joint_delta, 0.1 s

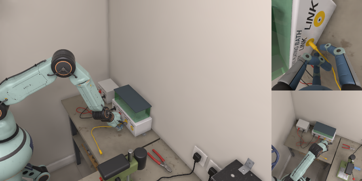R joints 20 48 105 -59 -29 -132, 586 -119 50, 63 19 -75, -78 11 -62, 27, tips 0 29 102, 15 9 147, -15 9 146. Torso joints 280. Camera 50 -990 1047, 48 66 -58, 83 -55 6

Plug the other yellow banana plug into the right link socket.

R502492510501498497499t500499501i499500500m500500500
